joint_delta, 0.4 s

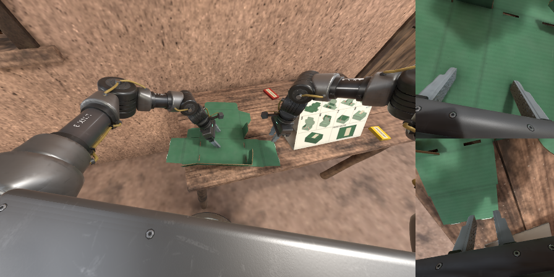R joints 96 26 -121 86 -62 7 -129, 571 -252 85, 1 0 -100, 99 16 1, 30. L joints 78 15 -110 76 -37 7 -114, 571 17 18, 4 -51 -86, -100 -8 0, 95. Torso joints 724. Base. Head 8 55. Camera 119 11 650, 57 8 -82, 14 -99 0

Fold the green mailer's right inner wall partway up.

R464588472546542444454500 L490495494490505498492501 E499500
